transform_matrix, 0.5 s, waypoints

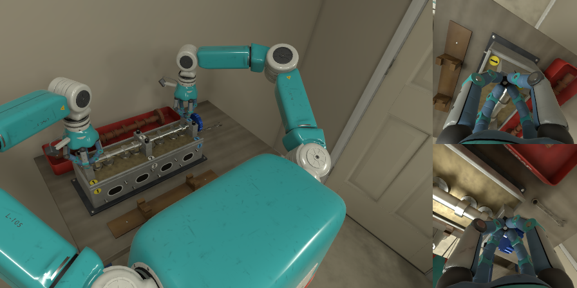R 520 -225 164, -1 0 -100, -19 -98 0, 7, tips 0 -10 123, 11 0 123, 0 11 123, -10 0 123. L 475 151 165, 1 1 -100, 32 95 1, 11, tips 0 14 122, 14 0 123, 0 -10 121, -14 0 122. Base. Camera -132 300 732, 52 -57 -64, -66 -74 12
right matrix: 0.982 -0.191 -0.006 0.520 -0.191 -0.982 0.005 -0.225 -0.007 -0.003 -1.000 0.164; gripper: 0.007; thumb: 0.000 -0.010 0.123; index: 0.011 0.000 0.123; middle: 0.000 0.011 0.123; ring: -0.010 0.000 0.123
left matrix: -0.947 0.321 0.007 0.475 0.321 0.947 0.005 0.151 -0.005 0.007 -1.000 0.165; gripper: 0.011; thumb: 0.000 0.014 0.122; index: 0.014 0.000 0.123; middle: 0.000 -0.010 0.121; ring: -0.014 0.000 0.122
base: 0.000 0.000 0.000

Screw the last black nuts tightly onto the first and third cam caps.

right matrix: 0.981 -0.193 -0.007 0.520 -0.193 -0.981 0.003 -0.225 -0.007 -0.002 -1.000 0.163; gripper: 0.000; thumb: 0.001 0.014 0.105; index: -0.020 -0.003 0.099; middle: 0.002 -0.022 0.094; ring: 0.018 -0.003 0.103
left matrix: -0.945 0.327 0.012 0.478 0.327 0.945 0.005 0.153 -0.009 0.009 -1.000 0.165; thumb: 0.000 0.012 0.123; index: 0.013 0.000 0.123; middle: 0.000 -0.013 0.123; ring: -0.012 0.000 0.123
